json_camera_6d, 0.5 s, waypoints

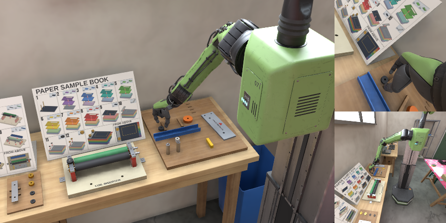R -24 49 1641, 2 82 58, -75 -37 55, 21, tips 14 22 125, 15 72 126, 7 44 74, -10 40 66. Base. Camera 1052, -1 -81 -58
{"arm": {"position": [-0.024, 0.049, 1.641], "rotation": [-0.662, 0.446, -0.603, -0.749, -0.368, 0.550], "gripper": 0.021, "thumb": [0.014, 0.022, 0.125], "index": [0.015, 0.072, 0.126], "middle": [0.007, 0.044, 0.074], "ring": [-0.010, 0.040, 0.066]}, "base": [0.000, 0.000, 0.000]}

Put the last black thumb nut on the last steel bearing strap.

{"arm": {"position": [-0.026, 0.071, 1.654], "rotation": [-0.658, 0.439, -0.612, -0.753, -0.375, 0.541], "gripper": 0.020, "thumb": [0.015, 0.022, 0.125], "index": [0.015, 0.072, 0.126], "middle": [0.007, 0.044, 0.074], "ring": [-0.010, 0.041, 0.066]}, "base": [0.000, 0.000, 0.000]}
